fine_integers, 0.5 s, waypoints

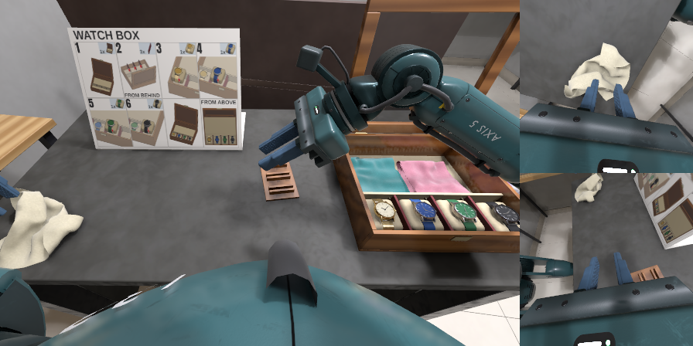R 372 21 178, -5 75 -65, 100 8 3, 28. L 276 476 116, 0 -4 -100, -97 -23 1, 28. Base. Head 6 49. Camera 107 8 434, 66 7 -75, 10 -100 0
37211,2133,17755,-16259,-17885,-7696,2781,27586,47594,11581,24301,-19321,376,2820,0,0,0,997,8513

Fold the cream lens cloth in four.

37052,2815,17764,-16234,-17852,-7737,2781,26948,49660,11105,23117,-20852,388,2820,3,0,1,1010,8511
